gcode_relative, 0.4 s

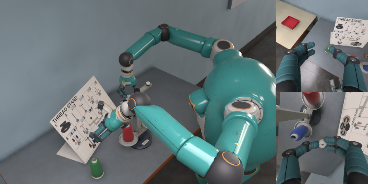R 506 -123 248, 1 0 -100, 99 -17 1, 11, tips 0 -15 129, 12 12 130, -12 13 131. L 541 299 432, 70 -14 -70, -20 -98 0, 38, tips 0 28 146, 12 -27 146, -12 -27 146. Base. Camera 285 905 1088, 13 -78 -61, -99 -13 -5

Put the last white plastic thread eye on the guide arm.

T1 G91 G1 X-0.9 Y36.5 Z86.8 A-0.2 B0.3 C15.4 S0.0
